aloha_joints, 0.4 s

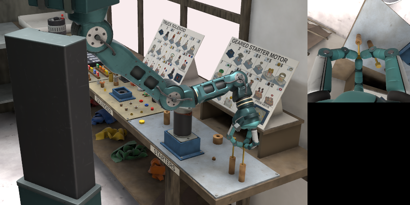R joints 37 40 59 -40 -93 -101, 449 -372 143, 0 0 -100, 51 86 0, 8, tips 0 -12 135, 11 6 136, -11 6 136. Torso joints 827. Base. Camera -958 -814 951, 79 46 -40, 50 -86 0
[0.654, 0.703, 1.031, -0.694, -1.623, -1.765, 0.06, 0.000, -0.012, 0.135, 0.011, 0.006, 0.136, -0.011, 0.006, 0.136, 0.827, 0.000, 0.000, 0.000]

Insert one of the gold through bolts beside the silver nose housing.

[0.654, 0.720, 1.146, -0.703, -1.724, -1.849, 0.00, 0.000, -0.007, 0.132, 0.003, 0.001, 0.129, -0.001, 0.001, 0.129, 0.828, 0.000, 0.000, 0.000]
